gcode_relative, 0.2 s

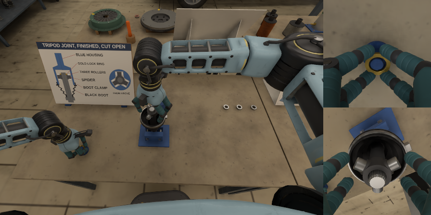R 409 6 217, -2 2 -100, -57 -82 0, 65, tips 19 -40 131, 19 40 131, -19 40 131, -19 -40 131. L 360 324 31, 0 0 -100, -98 -19 0, 5, tips 19 10 130, 19 -11 130, -19 -10 131, -19 12 130. Base. Head -4 56. Camera 124 -4 660, 55 -4 -83, -8 -100 0

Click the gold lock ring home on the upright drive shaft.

T1 G91 G1 X-0.4 Y-0.4 Z7.7
T2 G91 G1 X0.3 Y-1.0 Z6.8 A0.0 B0.0 C0.0 S0.0
